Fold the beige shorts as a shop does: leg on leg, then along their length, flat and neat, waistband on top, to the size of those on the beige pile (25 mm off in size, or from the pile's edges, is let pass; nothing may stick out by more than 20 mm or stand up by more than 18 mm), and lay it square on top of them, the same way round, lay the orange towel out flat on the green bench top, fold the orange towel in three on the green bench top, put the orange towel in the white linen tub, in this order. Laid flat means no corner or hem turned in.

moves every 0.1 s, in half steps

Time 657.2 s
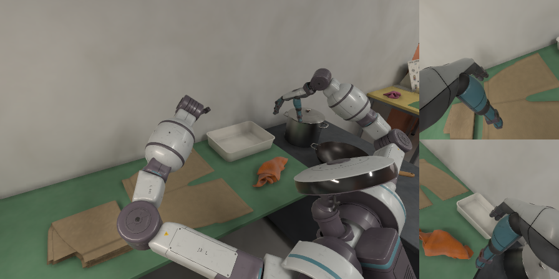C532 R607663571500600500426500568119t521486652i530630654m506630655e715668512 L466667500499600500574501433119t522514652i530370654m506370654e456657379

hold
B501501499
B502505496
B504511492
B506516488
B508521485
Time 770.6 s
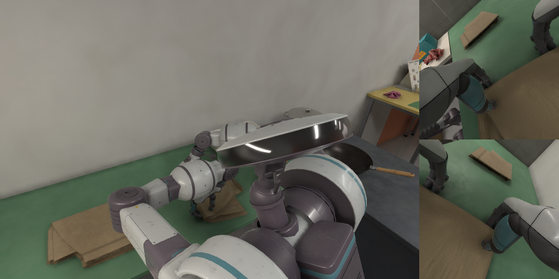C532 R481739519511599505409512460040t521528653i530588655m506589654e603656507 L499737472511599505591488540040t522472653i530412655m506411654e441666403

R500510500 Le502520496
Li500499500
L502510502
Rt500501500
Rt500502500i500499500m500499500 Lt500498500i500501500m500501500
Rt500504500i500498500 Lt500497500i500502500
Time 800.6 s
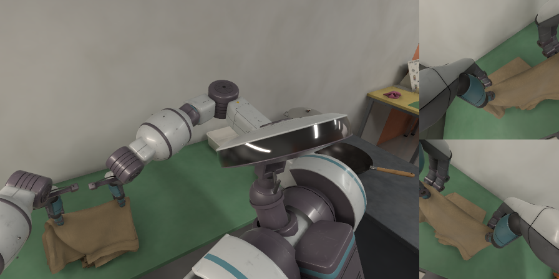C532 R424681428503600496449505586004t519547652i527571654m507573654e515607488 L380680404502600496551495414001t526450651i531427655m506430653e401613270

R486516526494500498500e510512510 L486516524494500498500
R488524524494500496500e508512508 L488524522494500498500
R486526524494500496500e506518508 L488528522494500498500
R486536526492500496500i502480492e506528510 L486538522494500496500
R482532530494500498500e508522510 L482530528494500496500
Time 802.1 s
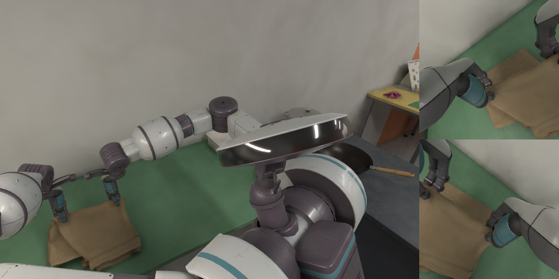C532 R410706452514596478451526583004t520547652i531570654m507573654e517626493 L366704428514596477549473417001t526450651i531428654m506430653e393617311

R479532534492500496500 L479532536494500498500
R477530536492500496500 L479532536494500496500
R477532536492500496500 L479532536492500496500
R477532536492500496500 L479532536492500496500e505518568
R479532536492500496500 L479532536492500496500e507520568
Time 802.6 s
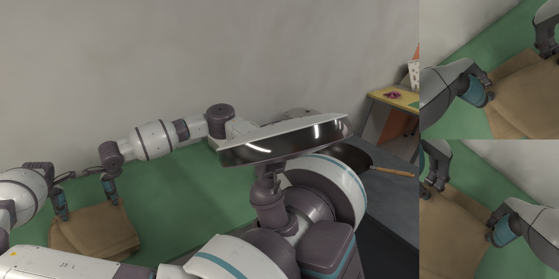C532 R404715462519593470452536580004t520547652i531570654m507573654e515633492 L360713438518594470548465419001t526450651i531428654m506430653e393623327

R479530536492500496500 L479530536492500496500e509524568
R479530536494500498500 L479530534492500498500e511526566
R477528534494500498500 L479528536492500498500
R479526534494500496500 L479528534494500496500
R481528532492502496500 L481530534494500496500
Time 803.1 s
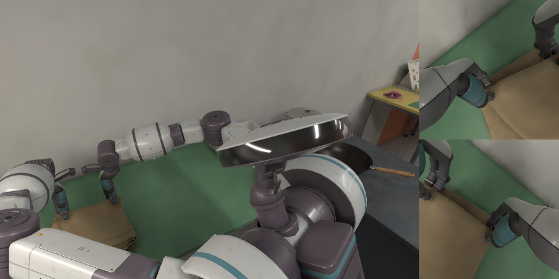C532 R399723471523590463454543577004t520547652i531570654m507573654e511640489 L355721446522590463546457422001t526450651i531428654m506430653e396631345

R482528530494502498500e484518488 L481528532494500498500
R482526530496500498500e484514486 L484526530494500498500
R484524528496500498500e480516484 L486522528494500498500
R484520526496500498500 L484520528
R486520524496500500500 L486522526496500500500
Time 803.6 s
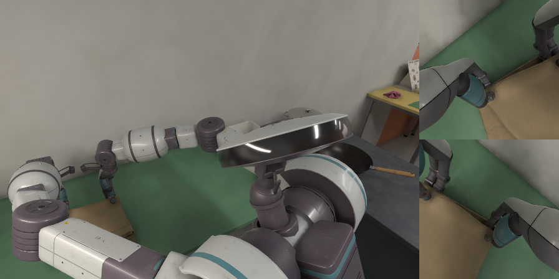C532 R394729478525587458456549575004t520547652i531570654m507573654e506644484 L350728454525588459545452425001t526451651i531428654m506430653e403639362

R488518522498500500500 L488520522496500500500
R492512514 L492512514
R496506506500500500500m500489495
L498502500
hold
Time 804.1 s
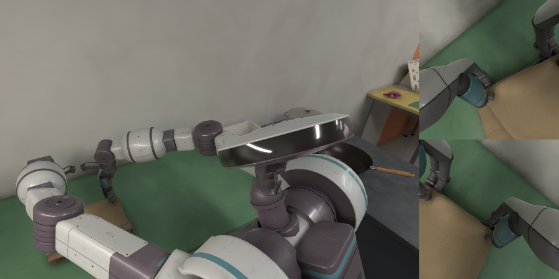C532 R393731481526587457456550574004t520546652i531570654m507572654e504647483 L349730457525587457545450426001t526451651i531428654m506430653e407644369

Rt505527489i498482492m500490496 Lt499476490i498520492m501507497
R500504502t504522492i498485494m500492497 Lt499480492i498518493m501506497
Rt503520493i498487495m500493497 L498502502502500498500t498481493i498517494m500506498
R500502504502500500500t503515496i499490497m500495498 L498502502502500500500t498487495i498513495m500504498
R498502504502500502500t502505499i500498499m500499499 L498500504t497498499i499505498m500499500
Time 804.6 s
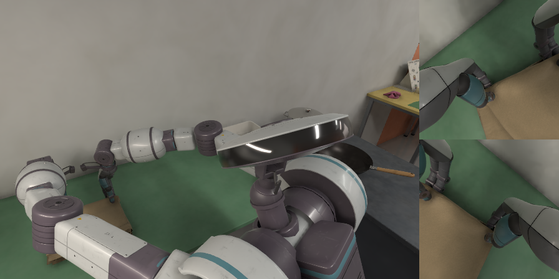C532 R392731481525587458455549575005t520545653i530570655m506572654e504647483 L349730457525587458545451425002t525451652i530428655m506429654e407644369

R498502504504500502500t502496500i500504500m500503500 L498498504502500502500t496507502i500498500m500496501
R500502504t502498500i500503500m500501500 L496500504t496507502m500497501
R500500504t502495500i499506500m500504500 L496500504504500502500t497510501i500494500m500494500
R498500504502502502500t501498500 L498500504t498506501i500498500m500498500
R498498504504502502500t501494500i500509500m500507500 L498496502504500502500t498507500i500496500m500496500
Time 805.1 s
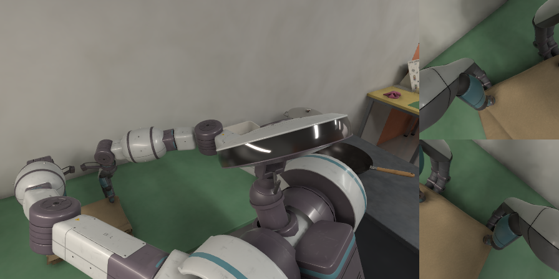C532 R392731482524588460455547576016t522539653i529575654m506576654e504646483 L348730458524588460545453424018t521462654i530423655m506423655e406643368

R498498502506500504500t500497500i500507501m500503500 L500496504506500502500t500502500i500499500m500499500
R498498504508500504500t500495500i500508501m500504500 L498496504508500504500t501503500i500496500m500496500
R498498504508500504500t500498500i500502500 L496498504506500504500t501499500i500499500m500499500
R498496502506500504500t500496500i500503500m500505500 L496496504506500504500t501502500i500496500m500496500
R498496504506500504500t500499500i501500500m500502500 L498496506506500504500t500500499i500499500m500499500
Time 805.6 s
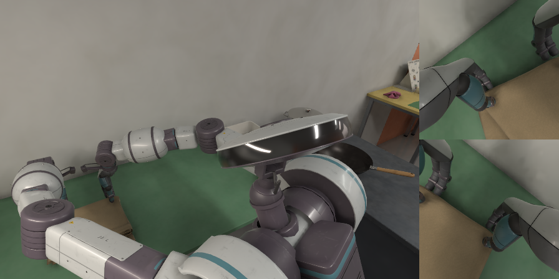C532 R391730483521591465454541579028t522534653i530583654m506582654e506645484 L347729459521591465547459422025t521465653i530419655m506419655e404642364

R498496506506500504500t500496500i500504500m500505500 L496496504508500504500t500504500i500496500m500496500e490486484
R496496504506500504500t500498500i500501500m500502500 L498496504508500502500t500501500i500499500m500499500
R496496504506500504500t500495500i500505500m500505500 L496496502508500504500t500504500i500496500m500496500
R498496504508500504500t500498500i500501500m500501500 L500498504506500504500t500501500i500499500m500499500
R500494504508500504500t500495500i500504500m500504500 L498496502508500504500t500505500i500496500m500496500
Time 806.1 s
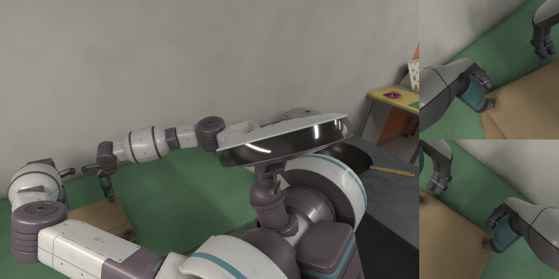C532 R390730484518594470452535581037t521530653i530587655m506587654e507643485 L346728460518594470548465419031t521468653i530416655m506416655e402639359

R500494502508500504500t500498500i500501500m500501500e504484504 L498494504508500504500t500501500i500499500m500499500
R500494502508500504500t500495500i500505500m500505500 L498492502508500504500t500504500i500496500m500496500
R498492500508500504500t500499500i500501500m500501500 L500490502508500504500t500501500i500499500m500499500
R500490502508500504500t500496500i500504500m500504500 L498490498508500504500t500504500i500496500m500496500
R500486500508500506500t500497500i500503500m500503500 L500488500510500506500t500507500i500494500m500494500
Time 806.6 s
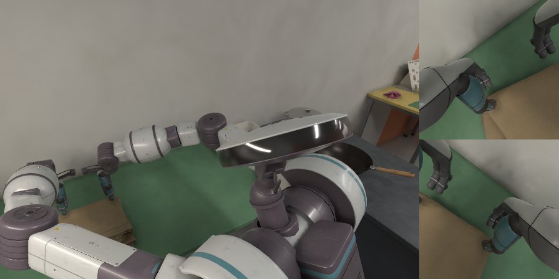C532 R390727485513597478451526583045t521525653i530591655m506591654e508640486 L346726461513597477549474417040t521472653i530412655m506412655e399637354

R500480498508500506500 L502482498510500504500
R502474496508500504500 L502472494508500504500
R504464492508500504500 L504462494508500504500
R508456490508500504500e514466510 L504456490508500506500
R508454488508500504500e512462508 L508456488508500504500
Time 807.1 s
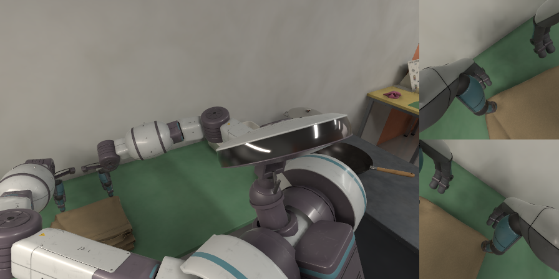C532 R391718484509599485450517585049t521523653i530593655m506593654e511635489 L347717460508599485550483415050t521477653i530407655m506407655e396631345

R508456486508500504500 L508458484508500504500
R510462480508500504500 L510462478508500504500e491464454
R516466472506500504500 L512468470508500504500
R521466462506500504500 L519468458506500502500
R527466452506500502500 L523470446506500502500
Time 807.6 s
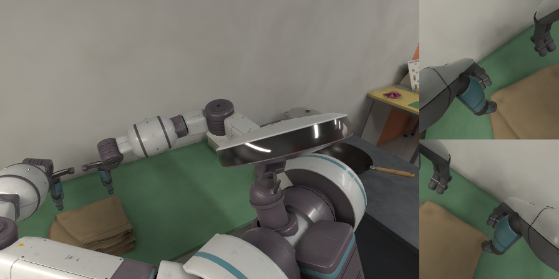C532 R394710479505599491449510586049t521523653i530593655m506593654e514627491 L350709454505599491551490414050t521477653i530407655m506407655e394623331

R531468442506500502500e510470504 L527470438506500502500
R533468437506500502500e508468502 L529472432506500502500e495474414
R535474435506500502500e508472502 L531478428506500502500e501478410
R535476437506500502500 L531480428506500502500e501484410
R535484439506500502500 L529486432506500502500e503488414
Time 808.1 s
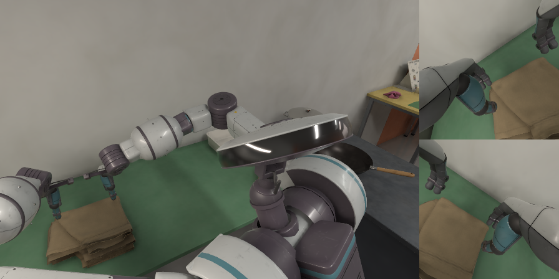C532 R403701461501600498449502586049t521523653i530593655m506593654e516620492 L358701435501600498551498414050t521477653i530407655m506407655e393616307

R533492443506500502500 L529494436504500502500
R529494446 L525496442504500502500
R527504450 L525502446
R525506452e492494494 L523506450
R525506454 L523506452
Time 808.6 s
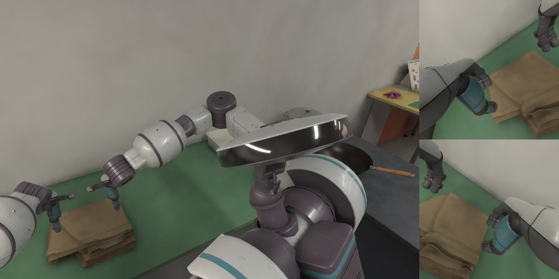C532 R411701447500600500449500586049t521523653i530593655m506593654e515619491 L365701420499600501551501414050t521477653i530407655m506407655e395617289

R527510454 L523510452498500498500
R527516452 L523516452
R525518452e486506492 L523520452e511506456
R523520458e486506492 L521520456
R514514474e492506496 L512512472
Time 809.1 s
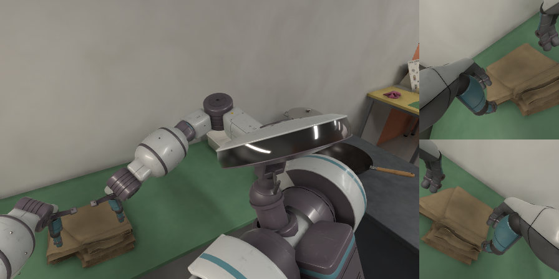C532 R417705436500600500449500586049t521523653i530593655m506593654e512620489 L371706408500600500551500414050t521477653i530407655m506407655e397619277

R506506490e496504498
Re500498500 L502500502
hold
L500500502
hold
